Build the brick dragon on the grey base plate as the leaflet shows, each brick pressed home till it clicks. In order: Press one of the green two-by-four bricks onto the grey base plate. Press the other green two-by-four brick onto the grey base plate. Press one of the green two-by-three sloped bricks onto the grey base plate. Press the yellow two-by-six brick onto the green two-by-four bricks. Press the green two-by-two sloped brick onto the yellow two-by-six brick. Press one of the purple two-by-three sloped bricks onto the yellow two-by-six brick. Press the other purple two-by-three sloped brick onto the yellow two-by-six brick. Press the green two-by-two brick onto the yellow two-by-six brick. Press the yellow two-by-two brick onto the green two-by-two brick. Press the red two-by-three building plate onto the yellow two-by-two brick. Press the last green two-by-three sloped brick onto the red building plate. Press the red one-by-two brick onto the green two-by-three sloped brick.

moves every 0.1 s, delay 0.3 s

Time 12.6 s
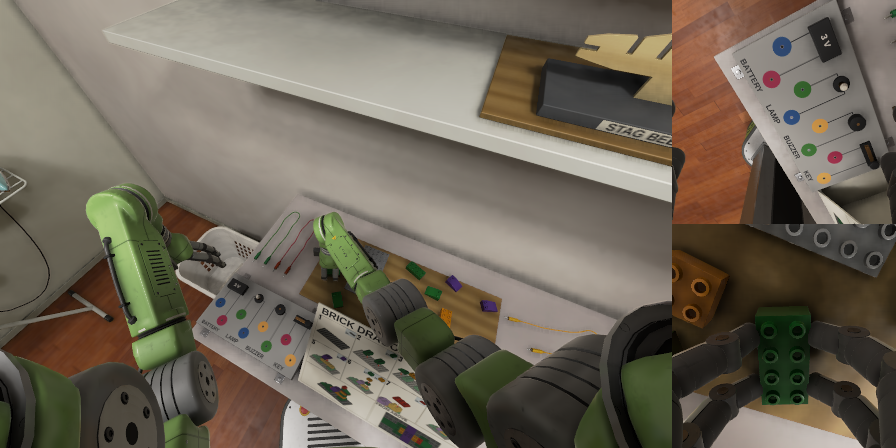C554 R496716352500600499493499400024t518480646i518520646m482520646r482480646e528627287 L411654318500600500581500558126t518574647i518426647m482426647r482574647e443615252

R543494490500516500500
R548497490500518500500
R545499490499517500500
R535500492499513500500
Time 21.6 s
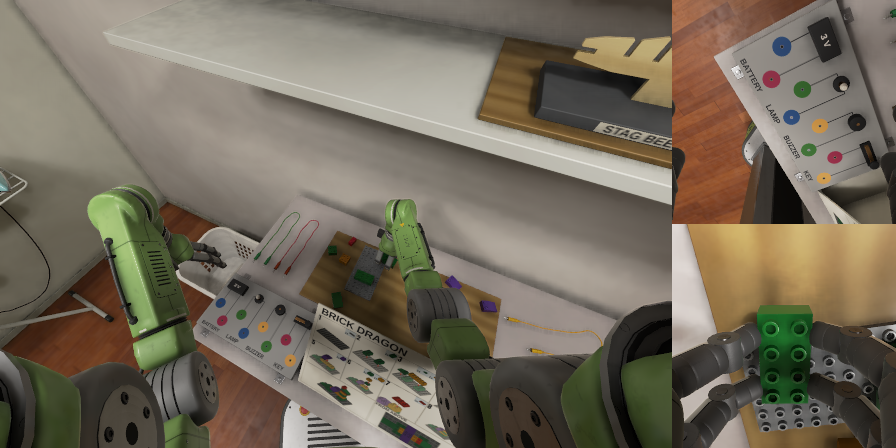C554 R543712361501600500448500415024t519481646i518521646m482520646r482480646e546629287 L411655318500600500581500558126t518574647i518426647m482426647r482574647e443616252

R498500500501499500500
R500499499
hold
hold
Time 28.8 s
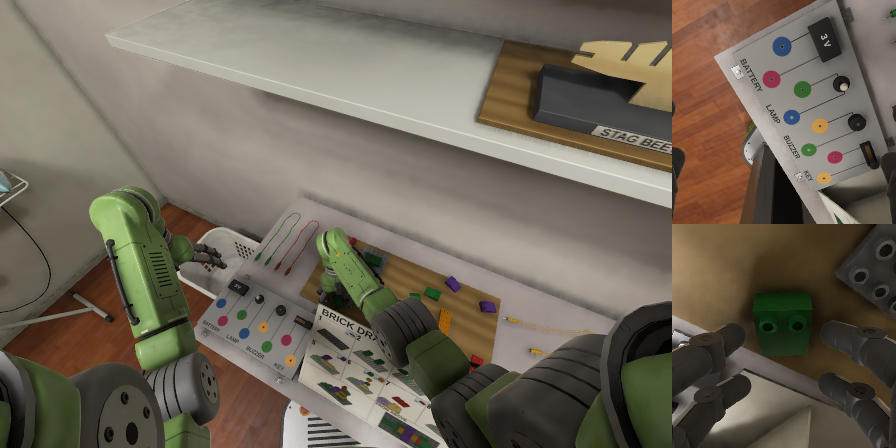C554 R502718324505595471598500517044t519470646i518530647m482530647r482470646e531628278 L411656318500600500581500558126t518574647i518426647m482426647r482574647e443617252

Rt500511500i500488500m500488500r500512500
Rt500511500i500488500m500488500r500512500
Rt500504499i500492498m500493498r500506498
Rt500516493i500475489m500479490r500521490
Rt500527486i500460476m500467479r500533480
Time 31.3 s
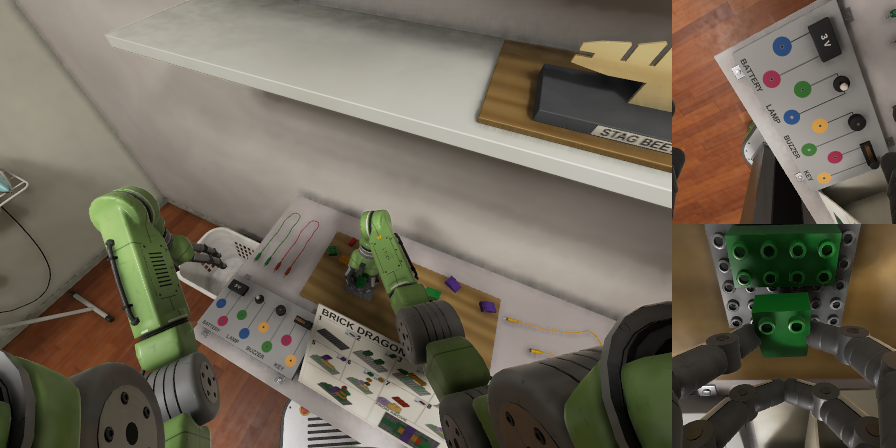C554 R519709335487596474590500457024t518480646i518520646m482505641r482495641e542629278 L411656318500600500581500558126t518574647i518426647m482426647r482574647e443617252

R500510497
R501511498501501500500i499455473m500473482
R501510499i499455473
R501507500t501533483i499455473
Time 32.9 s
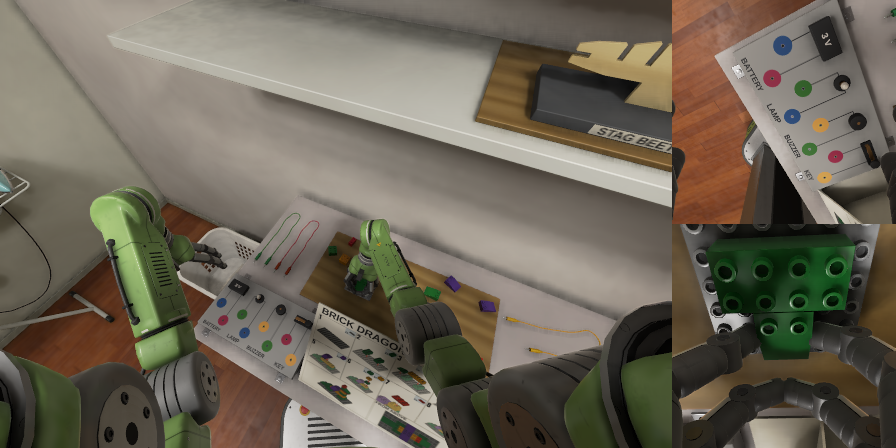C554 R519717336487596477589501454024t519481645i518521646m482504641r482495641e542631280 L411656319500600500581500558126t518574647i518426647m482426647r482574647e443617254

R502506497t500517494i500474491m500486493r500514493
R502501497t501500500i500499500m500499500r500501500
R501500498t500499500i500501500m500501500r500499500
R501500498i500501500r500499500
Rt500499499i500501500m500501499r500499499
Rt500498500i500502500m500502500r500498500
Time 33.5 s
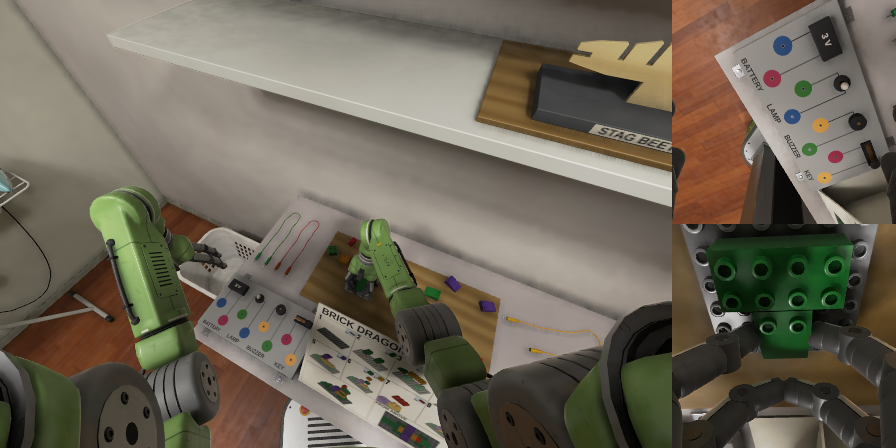C554 R519717335487596477589501454026t519479646i518521646m482505641r482494641e542631279 L411656319500600500581500558126t518574647i518426647m482426647r482574647e443617253

Rt500491500i500509500m500516503r500485503
R500498498t500489501i500509500m500519504r500481504
R500496499t500492501i500506500m500518504r500482504
R500493500t500499500i500501500m500512502r500489502
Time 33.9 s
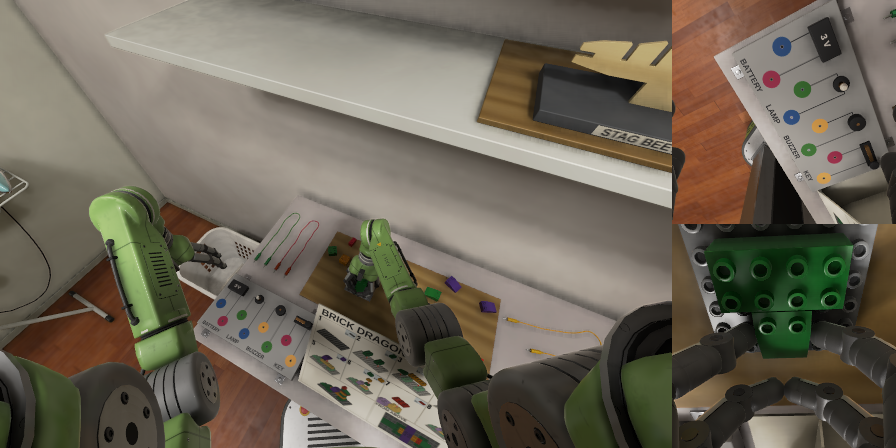C554 R519717334487596475589501454031t519477645i518524646m482507641r482492641e542631278 L411656318500600500581500558126t518574647i518426647m482426647r482574647e443617252

R502486501t500502500m500507501r500494501
R505480501501500499500m500504501
R511475503503500498500r500498501
R519474506505500497500
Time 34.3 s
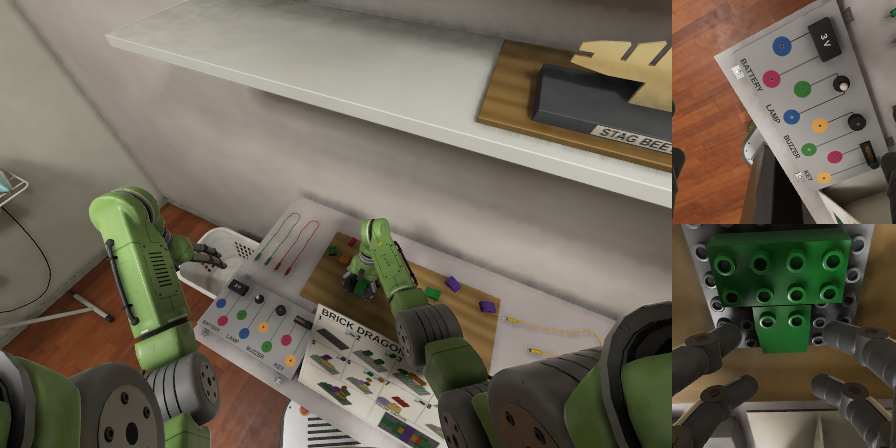C554 R519716334487596475589501454048t519467646i518531646m482525645r482475645e542631277 L411656318500600500581500558126t518574647i518426647m482426647r482574647e443617252

R528478510508500496500
R534484513510500494500
R536491514510500494500
R534496513510500494500
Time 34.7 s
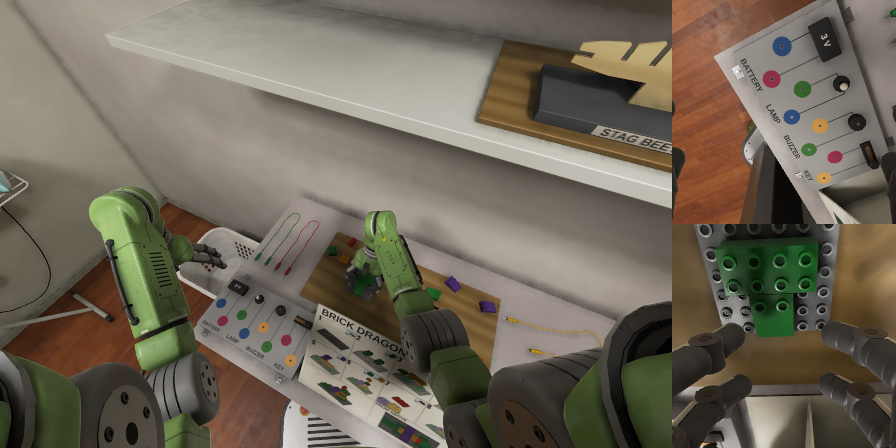C554 R524706336489597480589501454045t519470646i518530646m482530647r482470647e543629274 L411656318500600500581500558126t518574647i518426647m482426647r482574647e443617252

R527499510508500495500
R519499507506500496500
R511500503
R505500500
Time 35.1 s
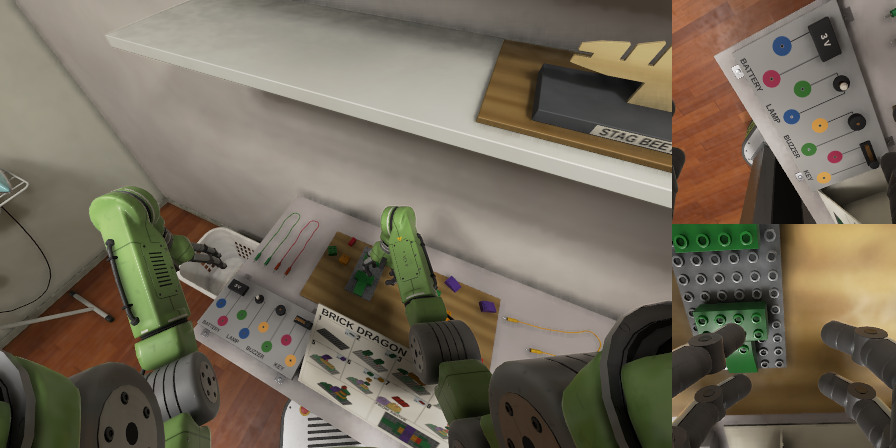C554 R538701342496600494589500454045t519470646i518530646m482530647r482470647e546629270 L411656318500600500581500558126t518574647i518426647m482426647r482574647e443617252

R501500500501500500500
hold
hold
hold
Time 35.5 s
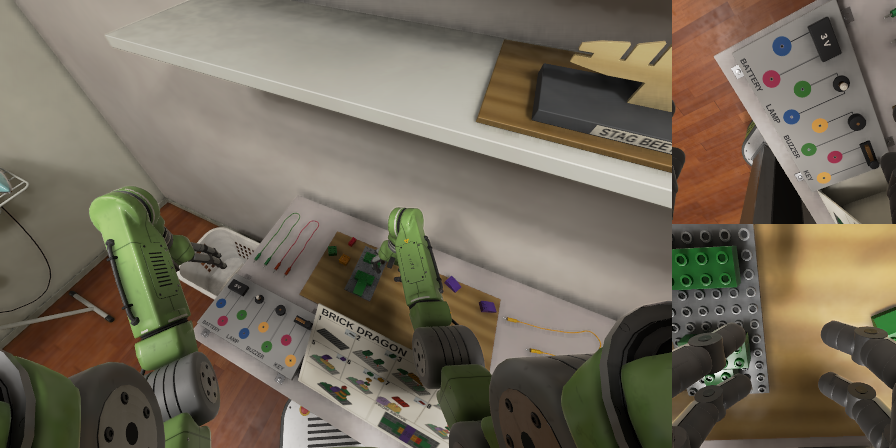C554 R543701344500600499589500454045t519470646i518530646m482530647r482470647e547630268 L411656318500600500581500558126t518574647i518426647m482426647r482574647e443617252

R501499499
R502499499 B500501500
R503499499 B500502501
R504499499 B500503501
R505499499 B500504501
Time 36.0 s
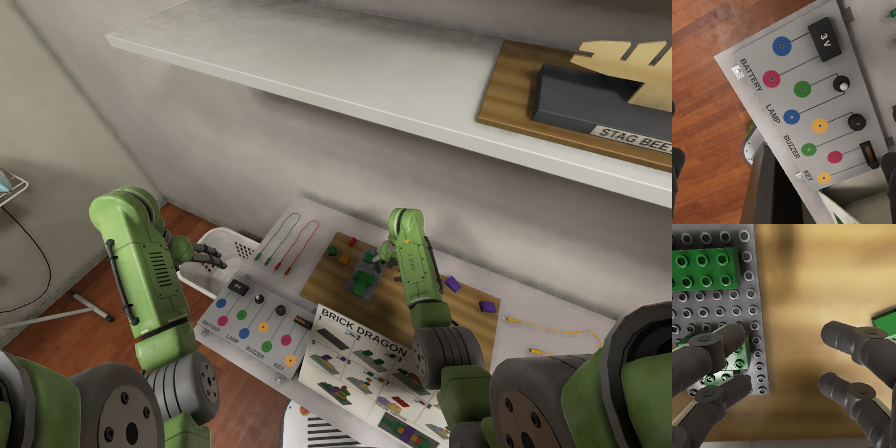C554 R544701345500600500589500454045t519470646i518530646m482530647r482470647e547630268 L411656318500600500581500558126t518574647i518426647m482426647r482574647e443617252

R506500499 B500505501
R507500499 B500507501
R509499499 B500508502
R510499499 B500508502
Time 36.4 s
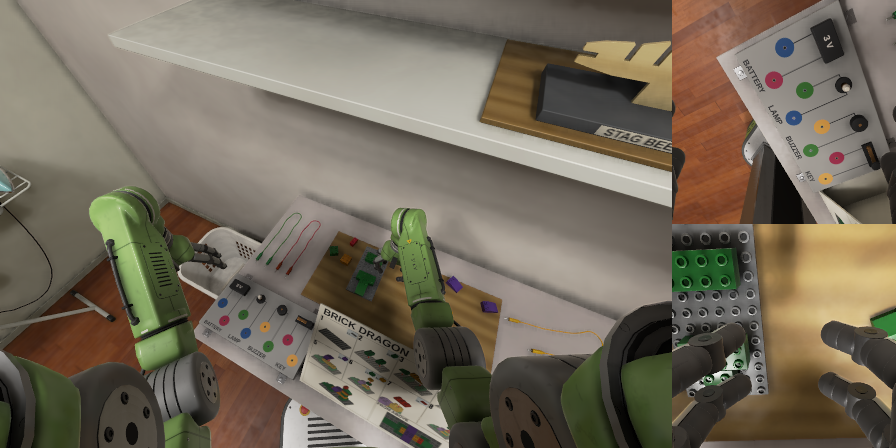C554 R545701345500600500589500454045t519470646i518530646m482530647r482470647e548630268 L411656318500600500581500558126t518574647i518426647m482426647r482574647e443617252

R510499499500501500500 B500509502
R512500499 B499510502
R513500500 B499511503
R514499499 B500511503
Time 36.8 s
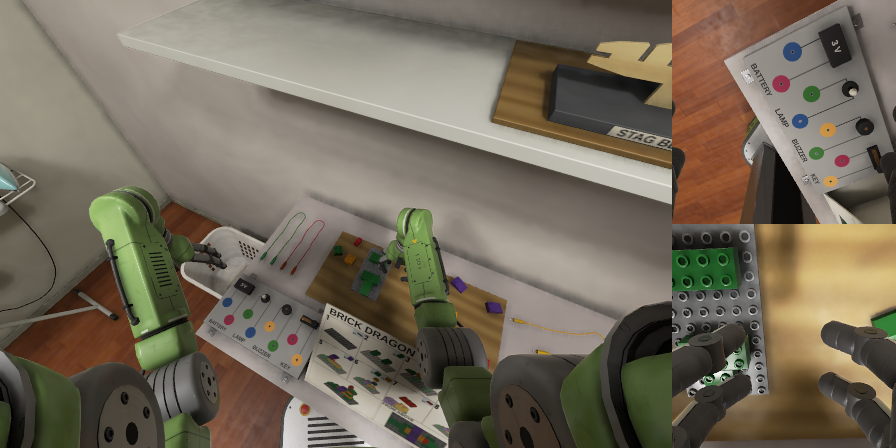C554 R549701345500600500589500454045t519470646i518530646m482530647r482470647e549630268 L411656318500600500581500558126t518574647i518426647m482426647r482574647e443617252

R515499499500501499500 B500512503
R516500499 B500513503
R517500499 B500514503
R518499499 B500515503
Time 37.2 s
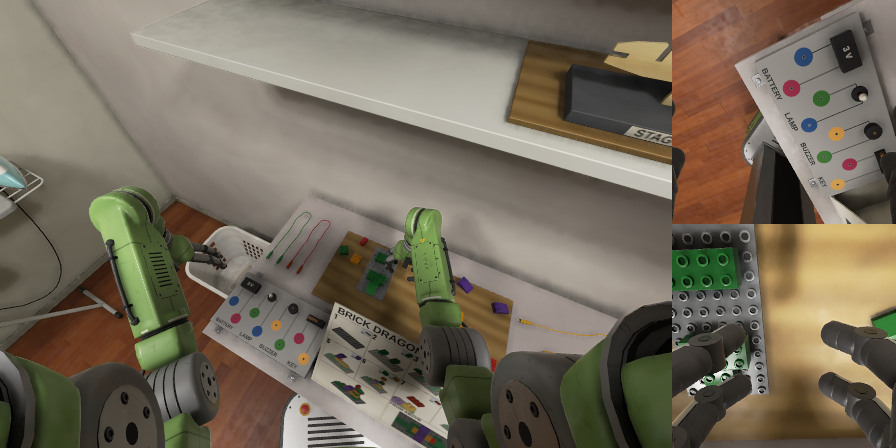C554 R555701345499600500588500453045t519470646i518530646m482530647r482470647e551630268 L411656318500600500581500558126t518574647i518426647m482426647r482574647e443617253

R518499499500501500500 B499515503
R519499498 B499516504
R519499498 B500516504
R520499498500501500500 B500517504
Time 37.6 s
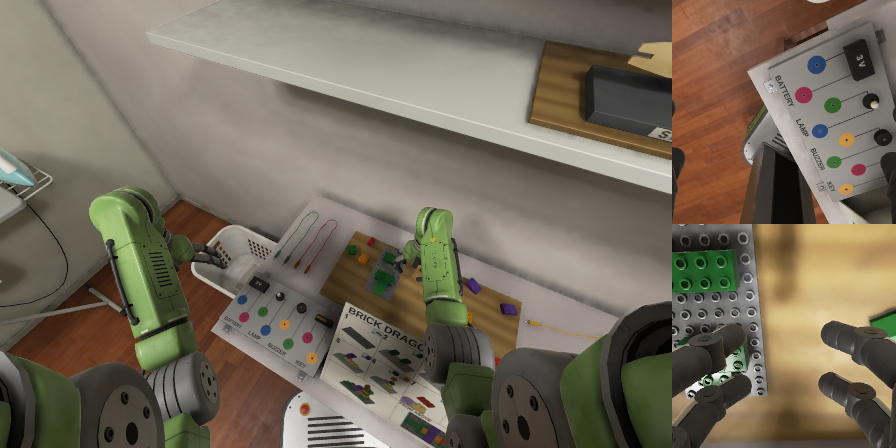C554 R562701345500600499588500452045t519470646i518530646m482530647r482470647e553630269 L411656318500600500581500558126t518574647i518426647m482426647r482574647e444617252

R520500499 B500517503
R521500499 B499517504
R521499498501501499500 B499517504
R521499498 B499518504
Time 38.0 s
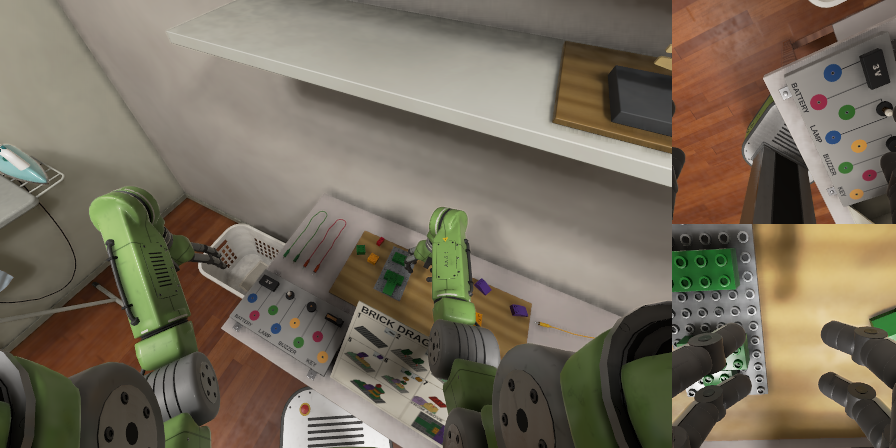C554 R569701344500600499587500451045t519470646i518530646m482530647r482470647e554629270 L411656318500600500581500558126t518574647i518426647m482426647r482574647e443617252

R521499498500501500500 B500518504
R522499498 B500518504
R521499498500501500500 B500518504
R521500499 B500518504
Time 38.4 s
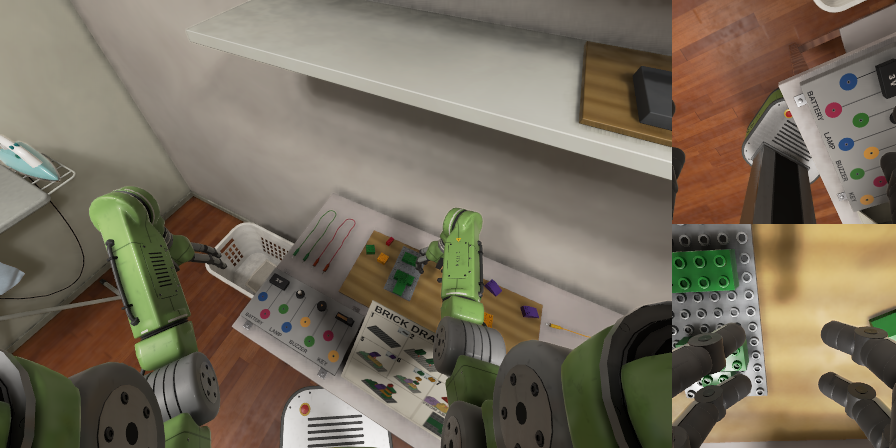C554 R579701344500600500587500450045t519470646i518530646m482530647r482470647e557629270 L411656318500600500581500558126t518574647i518426647m482426647r482574647e444617252

R521499499500501499500 B500517504
R521499497 B499517504
R521499497 B499517504
R520499497500501500500 B499517504
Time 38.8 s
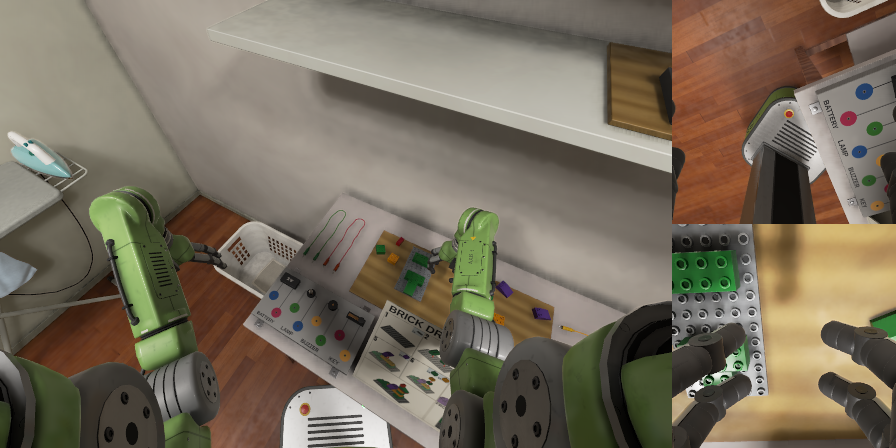C554 R589701344499600500586500449045t519470646i518530646m482530647r482470647e561628272 L411656318500600500581500558126t518574647i518426647m482426647r482574647e444617252

R519499498 B500516504
R518500498 B500516504
R518500499500501500500 B500515503
R518499498 B500515503
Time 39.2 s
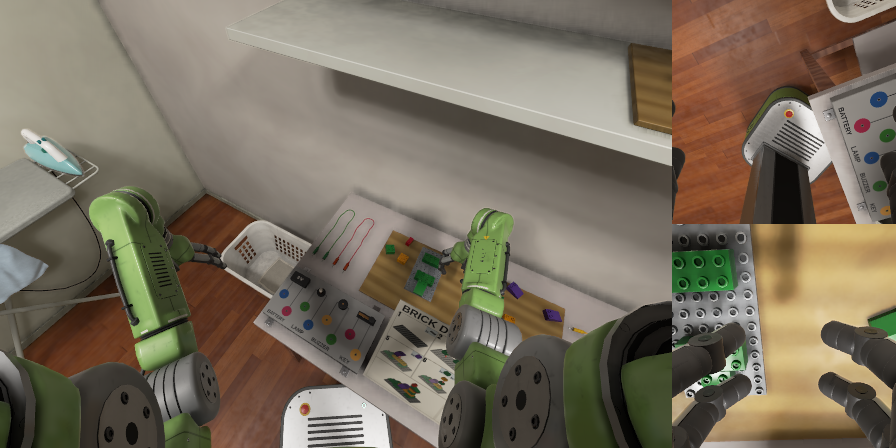C554 R597701343500600499585500448045t519470646i518530646m482530647r482470647e564627274 L411656318500600500581500558126t518574647i518426647m482426647r482574647e444617253

R517498498 B500514503
R516500497 B499514503
R515499498501501499500 B499513503
R514499497 B500512503
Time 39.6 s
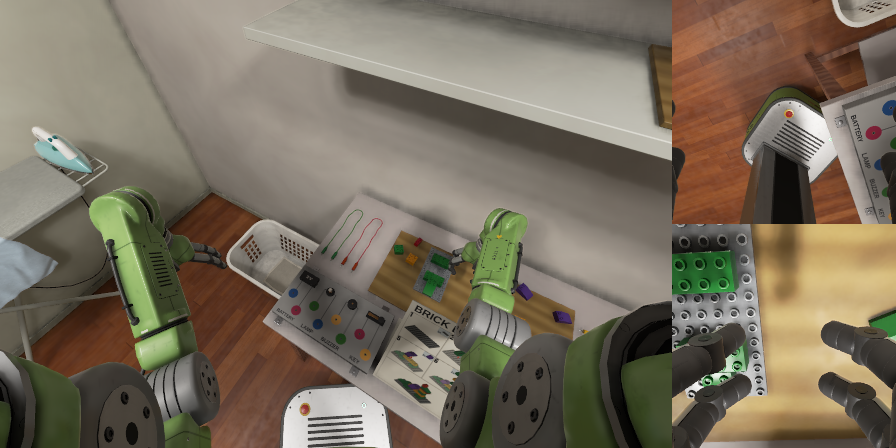C554 R605701342499600499585500447045t519470646i518530646m482530647r482470647e568626276 L411656318500600500581500558126t518574647i518426647m482426647r482574647e444617252

R513499498 B500511503
R512500499 B500510502
R511500498 B500509502
R510499498500501500500 B500508502
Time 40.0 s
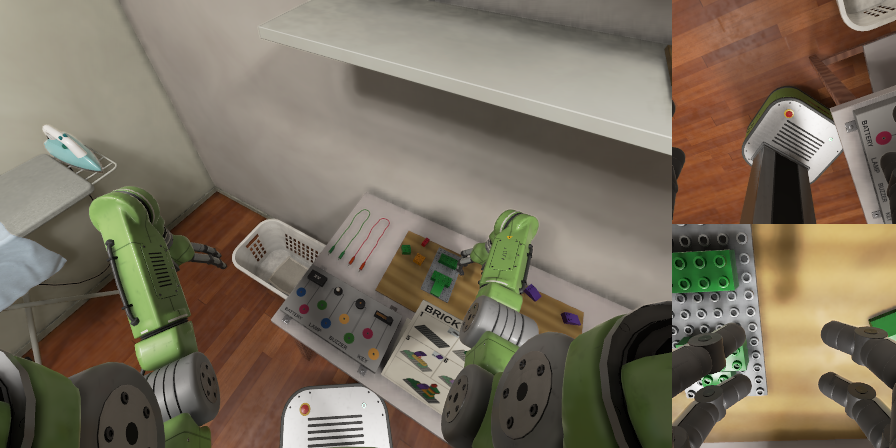C554 R611701342500600500584500446045t519470646i518530646m482530647r482470647e571626278 L411656318500600500581500558126t518574647i518426647m482426647r482574647e443617253

R509499498 B500508502
R508499498 B500507501
R506499498 B500506501
R504499499 B499504501
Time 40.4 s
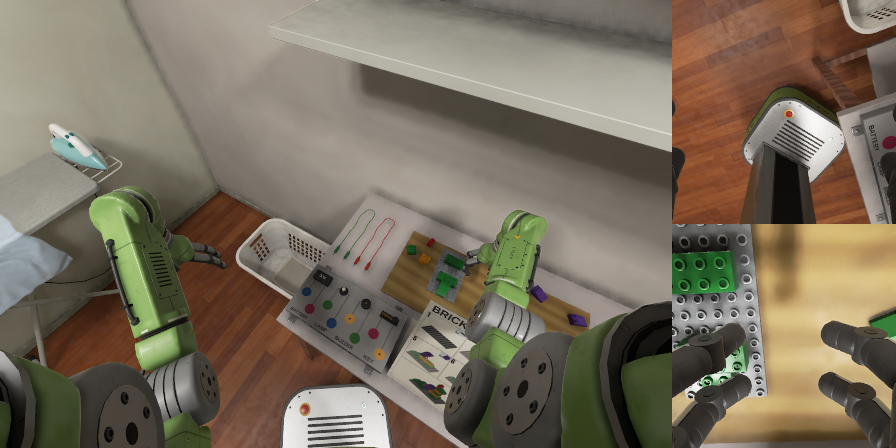C554 R615701341500600500584500446045t519470646i518530646m482530647r482470647e573625278 L411656318500600500581500558126t518574647i518426647m482426647r482574647e443617252

R504499499 B500503501
B500502501
R502500499
hold
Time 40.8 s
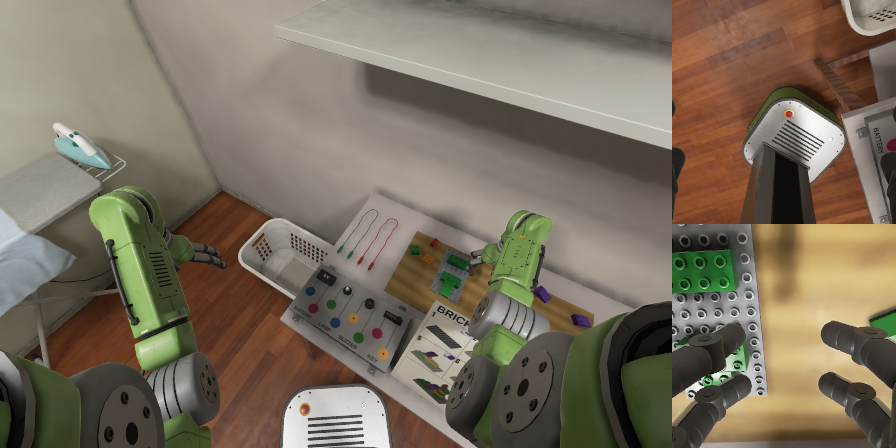C554 R618701341500600500584500445045t519470646i518530646m482530647r482470647e575624279 L411656318500600500581500558126t518574647i518426647m482426647r482574647e443617252

hold
hold
R503499495
R508499489500499500500
R516499481
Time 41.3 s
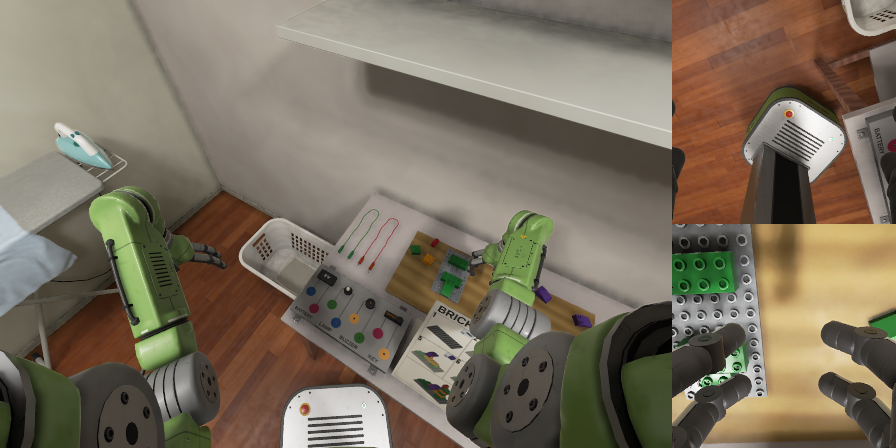C554 R619702341500600500584500445045t519470646i518530646m482530647r482470647e575624280 L411656318500600500581500558126t518574647i518426647m482426647r482574647e443617252

R524499473500498500500
R533499463500497500500
R539500456500496500500
R541501453500496500500
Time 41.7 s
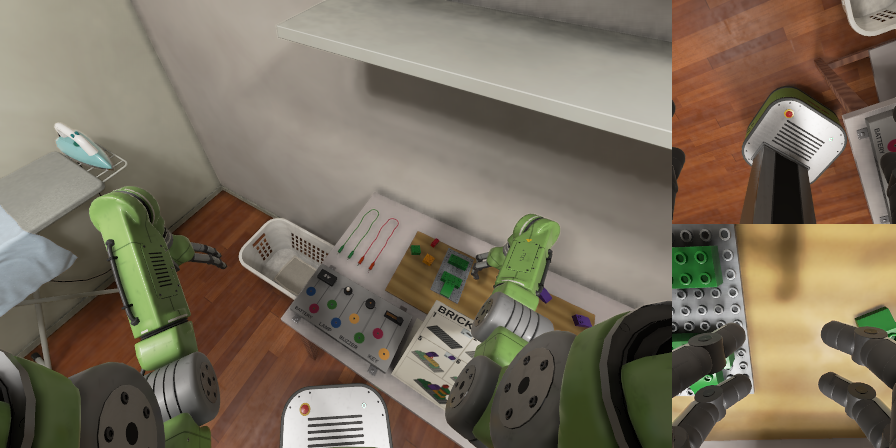C554 R621701338500600500584500446045t519470646i518530646m482530647r482470647e576624278 L411656318500600500581500558126t518574647i518426647m482426647r482574647e443617252

R541503453500497499500
R539508456500497499500
R536515460500497499500
R528519468
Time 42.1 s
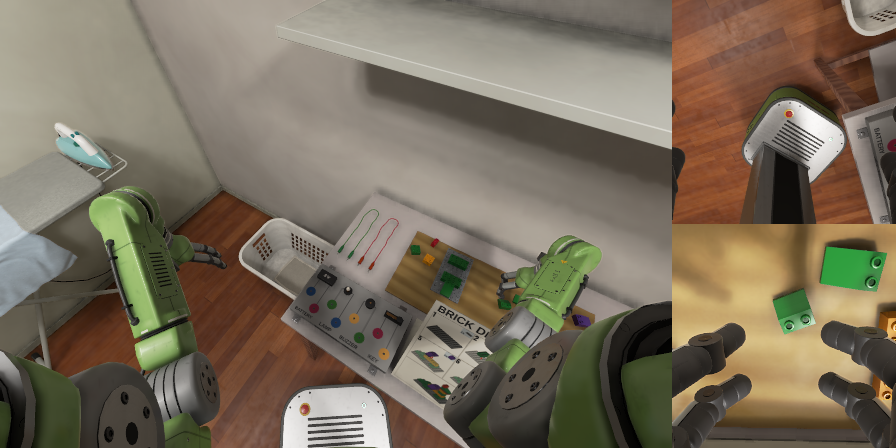C554 R638702320499600500587501450045t519470646i518530646m482530647r482470647e581624271 L411656318500600500581500558126t518574647i518426647m482426647r482574647e443617252

R519520477500498499500
R510516487
R504510494
hold
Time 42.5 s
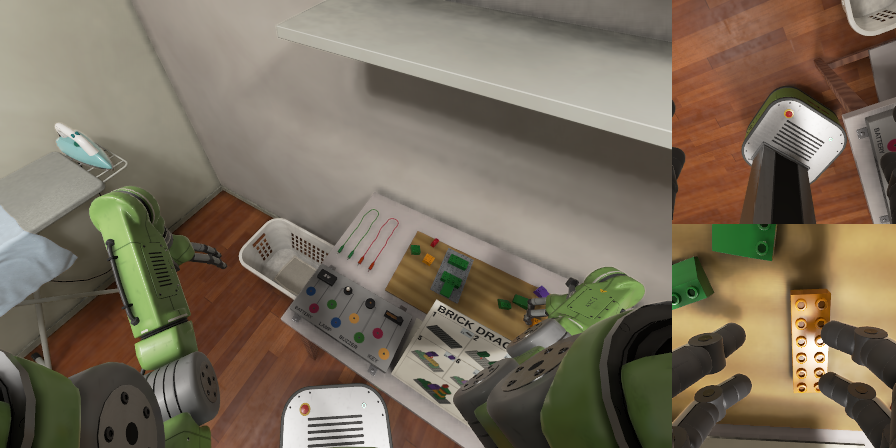C554 R652706305500600501589501454045t519470646i518530646m482530647r482470647e589624266 L411656318500600500581500558126t518574647i518426647m482426647r482574647e442617253

R499500499
hold
hold
hold
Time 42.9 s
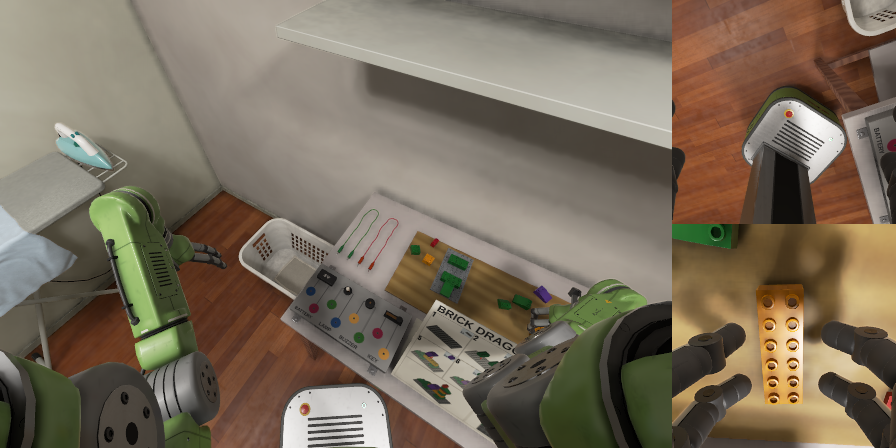C554 R656713300500600500589500455045t519470646i518530646m482530647r482470647e591624266 L410656318500600500581500558126t518574647i518426647m482426647r482574647e442617252

hold
R498499500
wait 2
R499499499
hold
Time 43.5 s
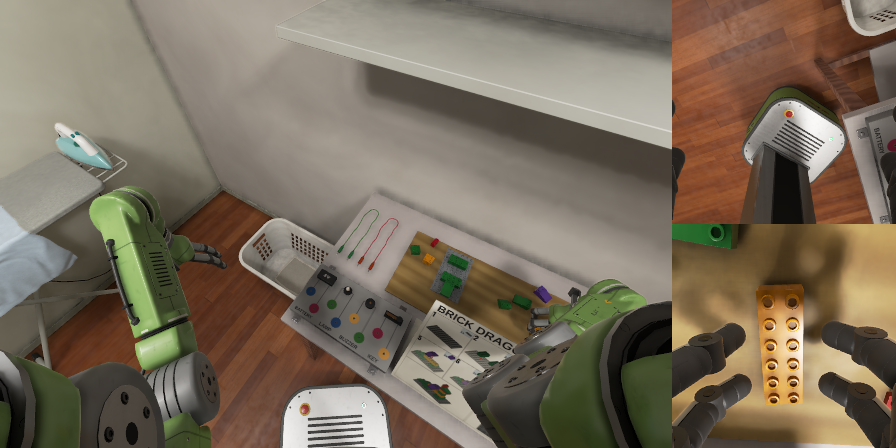C554 R656713300500600500589500455045t519470646i518530646m482530647r482470647e591625266 L410656318500600500581500558126t518574647i518426647m482426647r482574647e442617252

hold
R499503499
R499507498
R499511498499500501500
R499511499
R499509500500500500500
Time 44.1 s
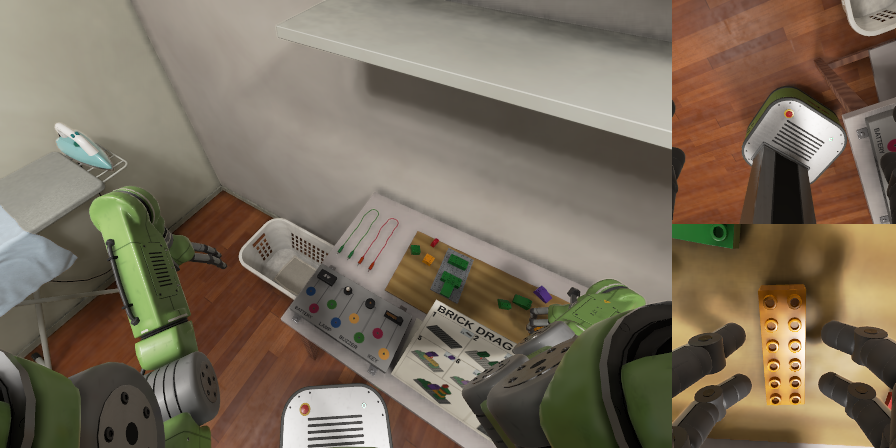C554 R656713301500600500589500455045t519470646i518530646m482530647r482470647e591625266 L411656318500600500581500558126t518574647i518426647m482426647r482574647e442617252

R499505499
R499501499
hold
R499499499
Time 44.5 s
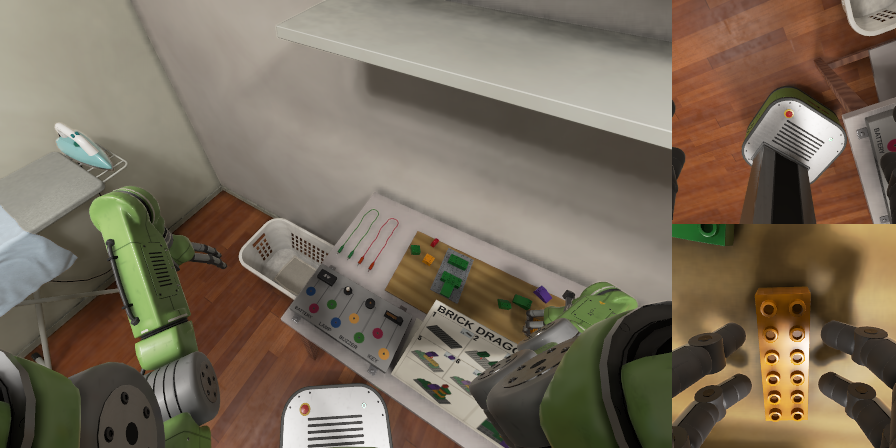C554 R655718300499600499589500455045t519470646i518530646m482530647r482470647e593625267 L410656318500600500581500558126t518574647i518426647m482426647r482574647e442617252

hold
Rt500502500i500498500m500497500r500503500
Rt500508500i500492500m500492500r500509500
Rt500511500i500489500m500488500r500512500
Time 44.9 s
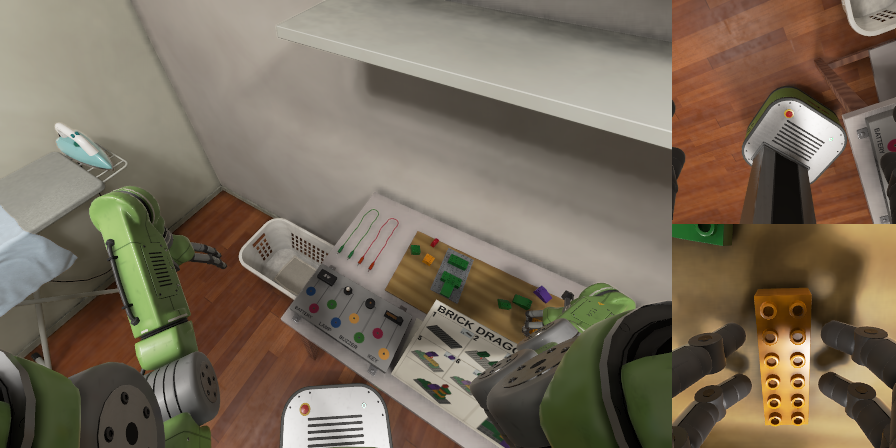C554 R655719300500600500589500455045t519470646i518530646m482530647r482470647e593625267 L411656318500600500581500558126t518574647i518426647m482426647r482574647e442617252

Rt500511500i500489500m500488500r500512500
Rt500511500i500489500m500489500r500507500
Rt500505498i500492497m500491496r500510496
Rt500517492i500474488m500473487r500527487
Rt500528484i500459476m500459475r500542475
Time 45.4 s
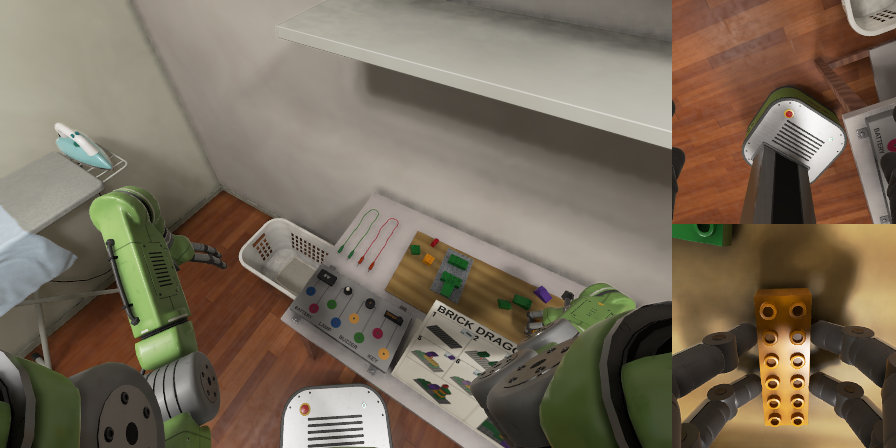C554 R655719300500600500589500455028t519478647i518523647m482523647r482478647e593625267 L410656318500600500581500558126t518574647i518426647m482426647r482574647e442617252

Rt500530483i500457474m500457473r500544472
R500495499t500530484i500458475m500457474r500543473
R499490500t500529485r500542474
R495483503
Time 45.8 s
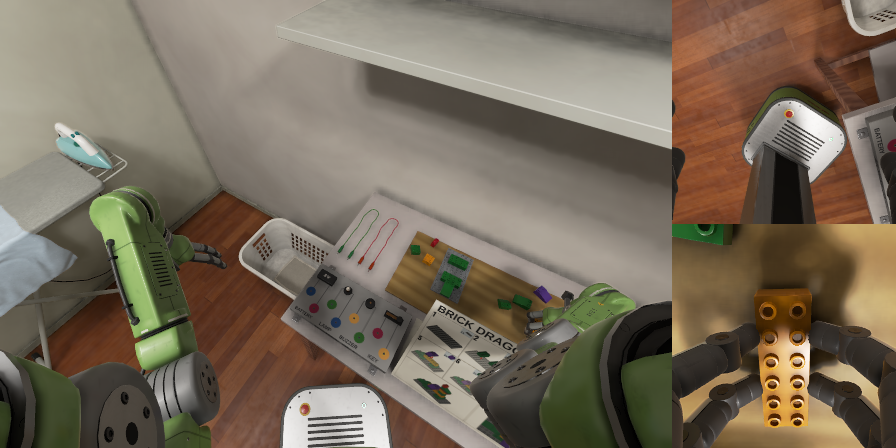C554 R655719300500600500589500455025t519480646i518521646m482521646r482480646e593625267 L411656318500600500581500558126t518574647i518426647m482426647r482574647e442617252

R490478509
R482478519500501500500
R474482528
R464489538500502500500
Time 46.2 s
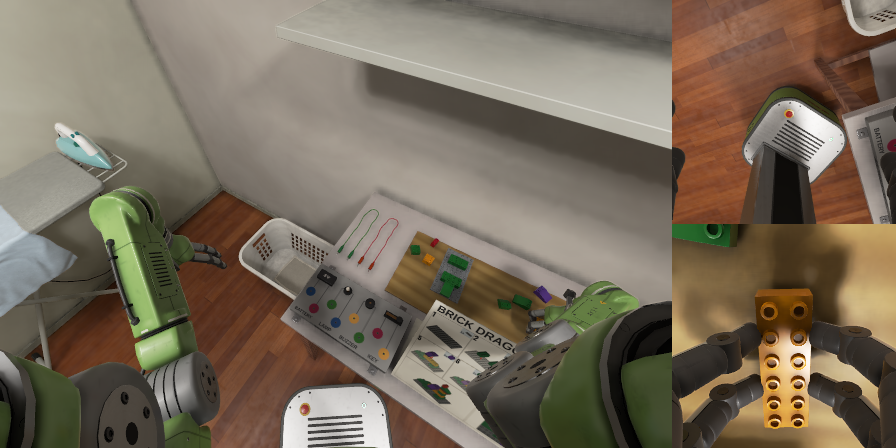C554 R655715301500600500589500455024t519481645i518521646m482521646r482480646e591625267 L410656318500600500581500558126t518574647i518426647m482426647r482574647e442617252

R458494545500502500500
R455498548500502500500
R455499548500503501500
R455499549501503501500
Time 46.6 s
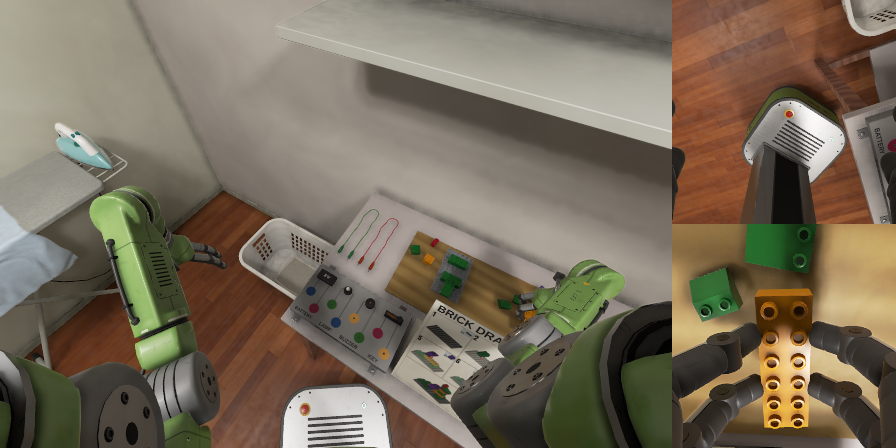C554 R645708313500600500588500453024t519481645i518521646m482521646r482480646e584625269 L411656319500600500581500558126t518574647i518426647m482426647r482574647e442617253

R456499548501502500500
R457499546501502500500
R461499543
R468499535501502501500
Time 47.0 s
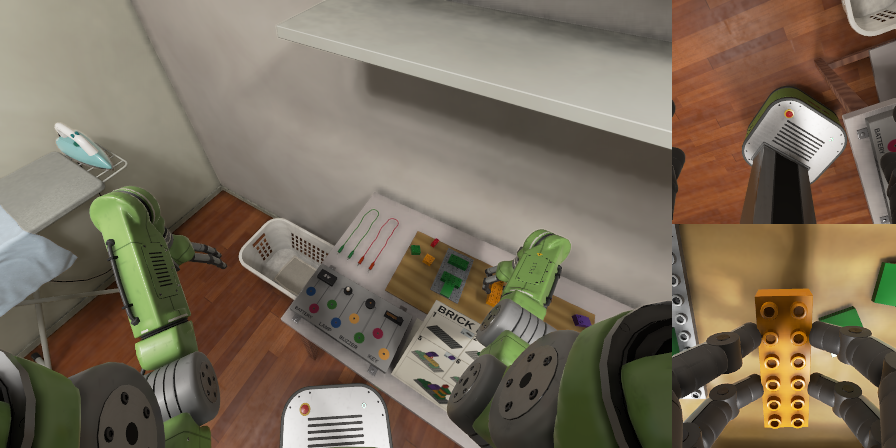C554 R626708333500600499587499450024t519481645i518521646m482521646r482480646e577626277 L411656318500600500581500558126t518574647i518426647m482426647r482574647e443617252

R477499525
R487498513
R494498505
hold
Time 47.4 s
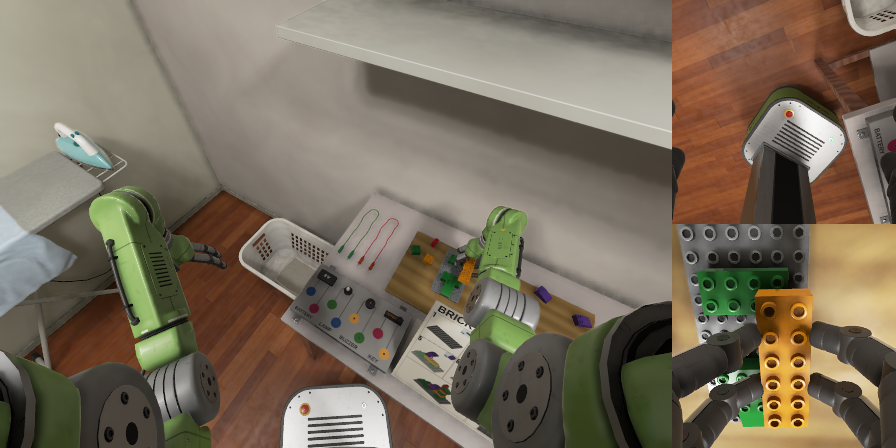C554 R610708351500600499585499448024t519481645i518521646m482521646r482480646e573624287 L411656318500600500581500558126t518574647i518426647m482426647r482574647e443617252

hold
hold
hold
R499505499
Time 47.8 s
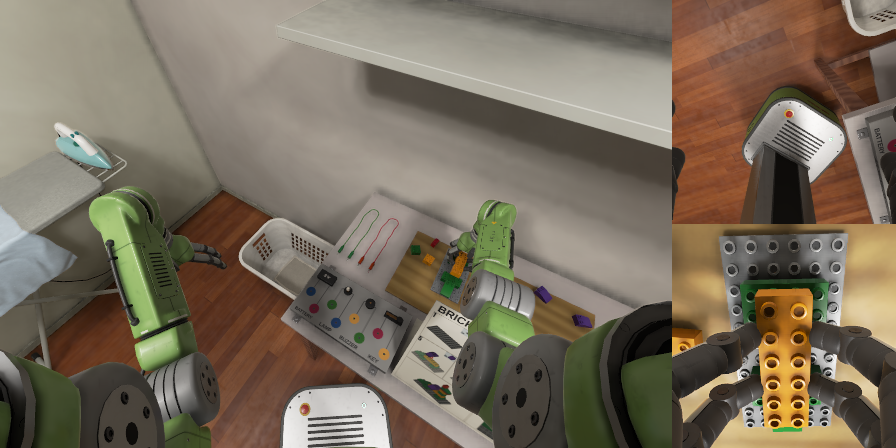C554 R606708355500600500585500447024t519481645i518521646m482521646r482480646e572623289 L411656318500600500581500558126t518574647i518426647m482426647r482574647e443617252

R499509499500500499500
R499509499
R500505499
R500503499
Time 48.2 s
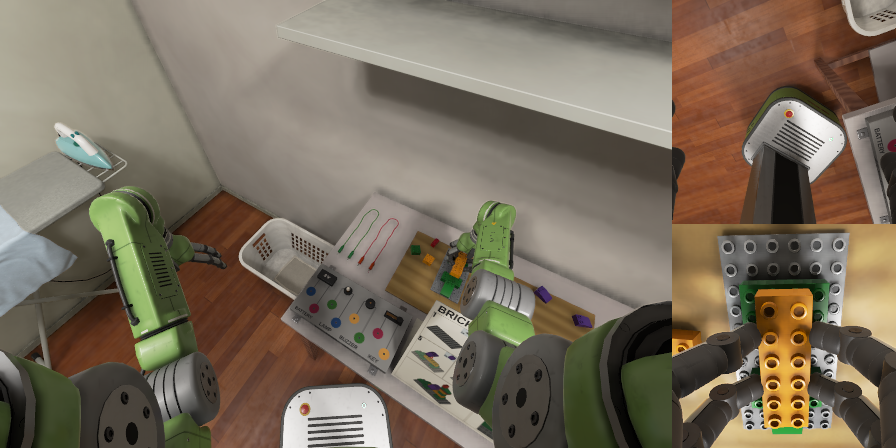C554 R606709355500600500585500447024t519481645i518521646m482521646r482480646e573623290 L411656318500600500581500558126t518574647i518426647m482426647r482574647e443617252

R500503498
R499505498
R499506498
R499510497
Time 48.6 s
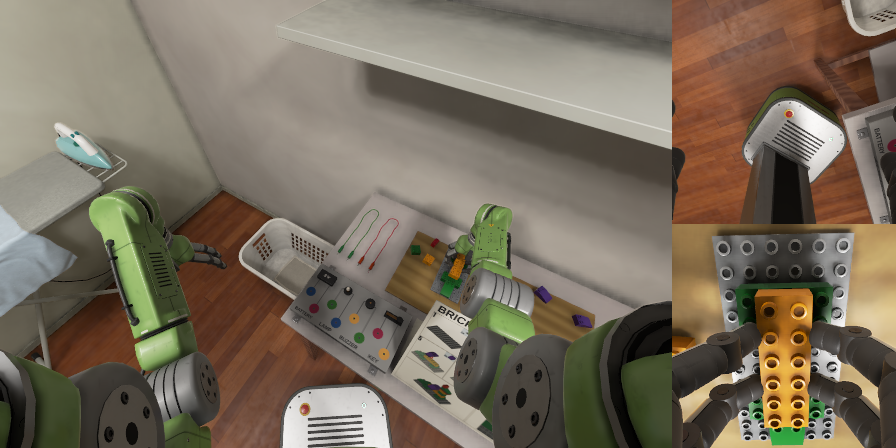C554 R606712355500600500585500447024t519480645i518521646m482521646r482480646e573623290 L411656318500600500581500558126t518574647i518426647m482426647r482574647e443617252

R499515497
R499518497
R498519496
R498520496
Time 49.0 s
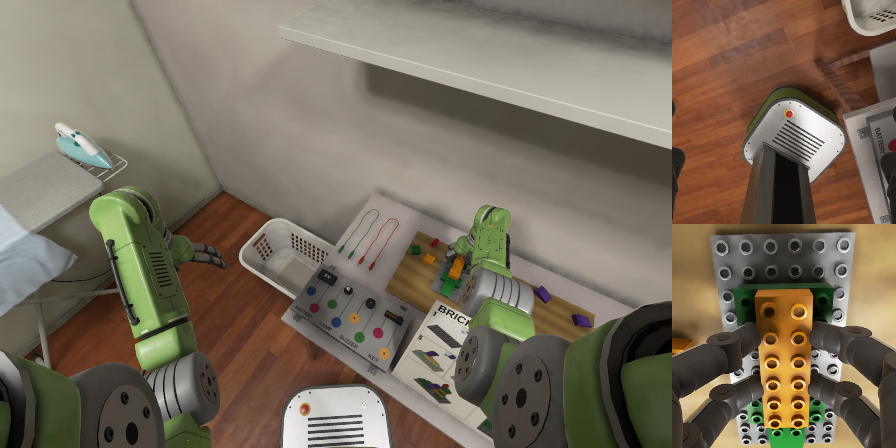C554 R607713356501600501585499448024t519481645i518521646m482521646r482480646e573624292 L411656319500600500581500558126t518574647i518426647m482426647r482574647e443617253

hold
hold
R499509496t500521490i500466484m500466484r500532484
R500501497t500508498i500487497m500487497r500512497
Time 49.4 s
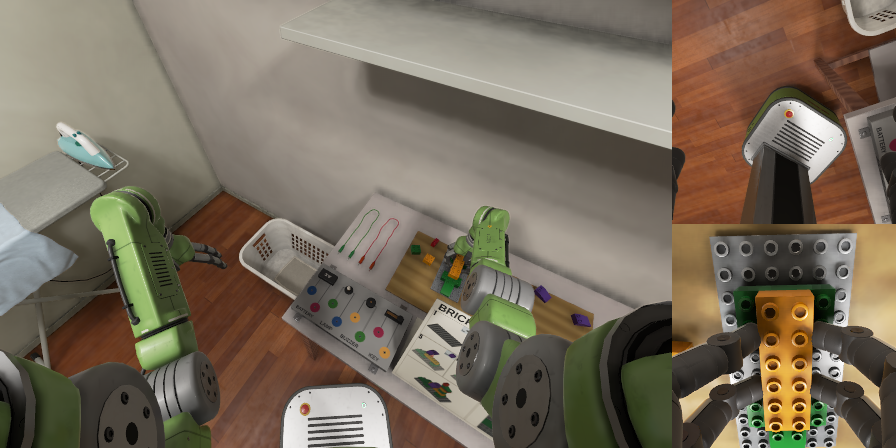C554 R608714358502600501585499447024t519481645i518522645m482522645r482481645e575623294 L411656319501600501581499558126t518574647i518426647m482426647r482574647e444617255

R500499498t500499500i500500501m500500501r500501500
Ri500501500m500501500r500500499
Rt500499500i500501500m500501500r500500499
R499499497t500499499i500502499m500502499r500499499
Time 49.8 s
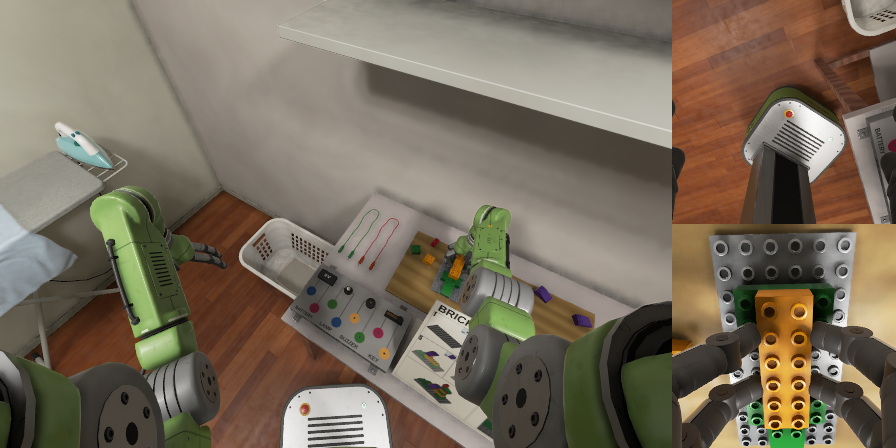C554 R606713356501600500585499447026t519480645i518522646m482522646r482480646e573624291 L411656318500600500581500558126t518574647i518426647m482426647r482574647e443617252

Rt500495500i500505500m500505500r500494500
Rt500491501i500507500m500507500r500491501
R500496500t500493501
R500493499500501500500i500503500m500503500r500496501
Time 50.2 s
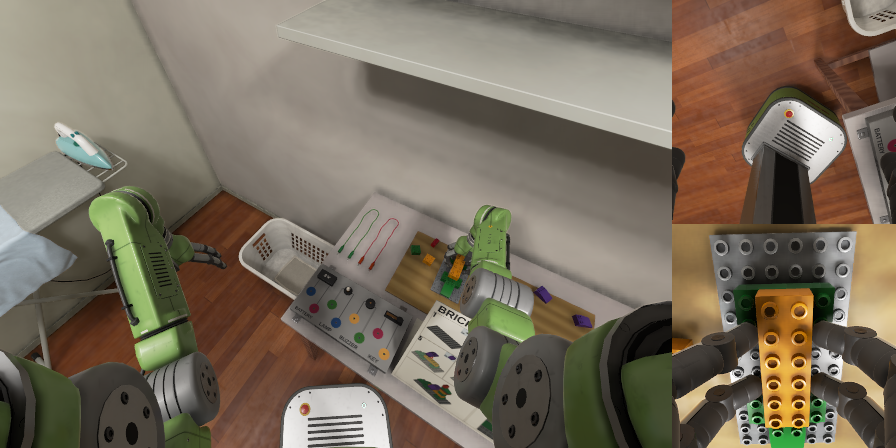C554 R606713355501600500585499447031t519478645i518525646m482525646r482478645e573624291 L411656318500600500581500558126t518574647i518426647m482426647r482574647e443617252

R501487498500504500500
R503483495500508500500
R507483493500516500500
R509489490500524500500
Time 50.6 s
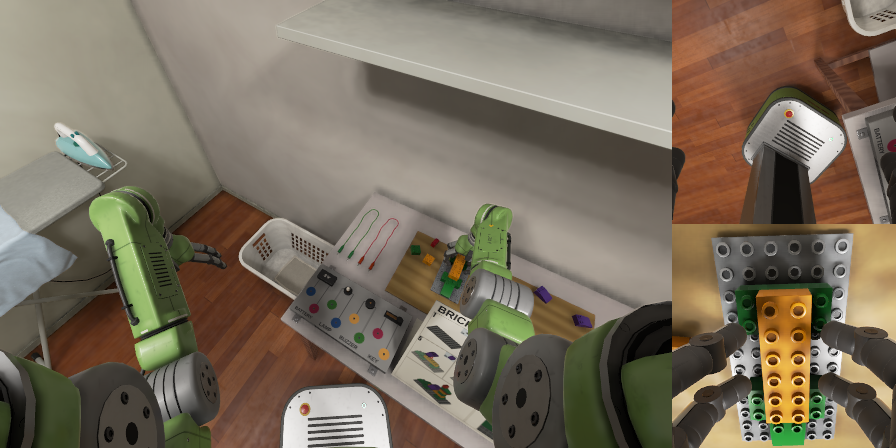C554 R606711355501600500584499446044t519470646i518530646m482530646r482470646e572624290 L411656318500600500581500558126t518574647i518426647m482426647r482574647e443617252

R513494489500532500500
R516498486500537500500
R517500485500540500500
R516500484500541500500
